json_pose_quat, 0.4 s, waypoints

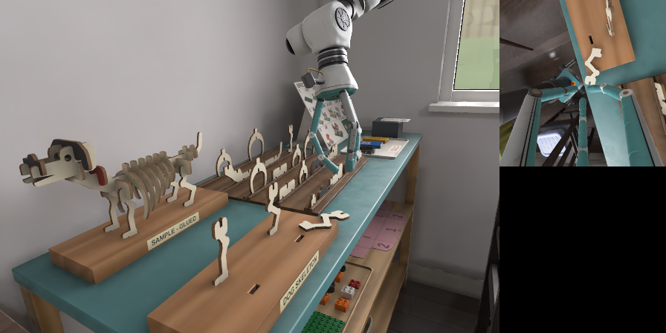R 317 -197 135, -7 32 -95, 19 -93 -33, 22, tips 0 -18 199, 15 8 200, -15 9 200. Base. Camera 471 459 342, 6 -95 -29, -100 -4 -5
{"arm": {"position": [0.317, -0.197, 0.135], "rotation": [0.164, -0.981, -0.098, 0.021], "gripper": 0.022, "thumb": [0.000, -0.018, 0.199], "index": [0.015, 0.008, 0.200], "middle": [-0.015, 0.009, 0.200]}, "base": [0.000, 0.000, 0.000]}

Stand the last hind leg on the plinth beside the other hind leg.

{"arm": {"position": [0.297, -0.208, 0.105], "rotation": [0.406, -0.908, -0.091, 0.040], "thumb": [0.000, -0.018, 0.200], "index": [0.016, 0.008, 0.200]}}
